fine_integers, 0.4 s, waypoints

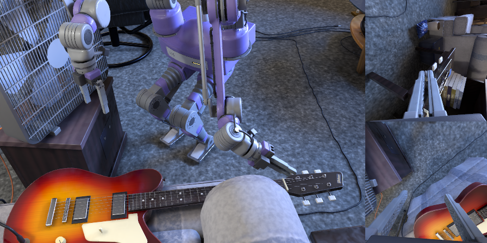R 536 70 200, 0 0 -100, 0 100 0, 80. L 278 646 30, -39 76 -53, -38 39 84, 6. Camera 962 802 828, -56 -49 -67, -63 78 -4
53647,6958,20018,10,-31415,-5,8000,27847,64633,3037,8250,-24865,-14416,569

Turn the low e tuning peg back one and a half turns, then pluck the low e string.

53668,6939,20040,-6,-31413,-5,8000,27708,64752,3088,10355,-28193,-9654,627
